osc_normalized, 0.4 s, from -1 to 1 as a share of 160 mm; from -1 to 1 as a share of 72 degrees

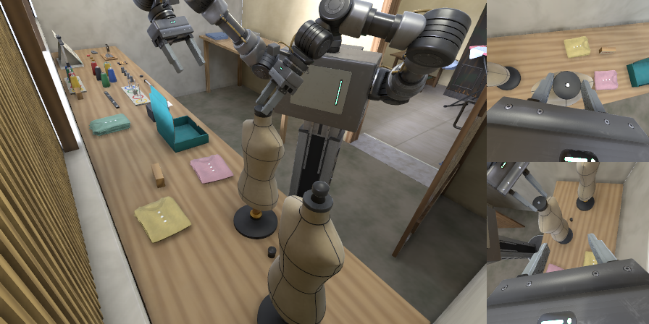R 577 -256 1361, 6 62 -78, 100 -9 0, 74. L 510 -58 1262, 38 -44 -82, -76 -65 0, 52. Camera 1174 239 1582, -72 -38 -58, -49 87 2

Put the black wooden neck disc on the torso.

[0.000, 0.000, 0.000, 0.000, 0.000, 0.000, -0.35, 0.000, 0.001, -0.053, 0.000, 0.000, 0.000, 0.23]
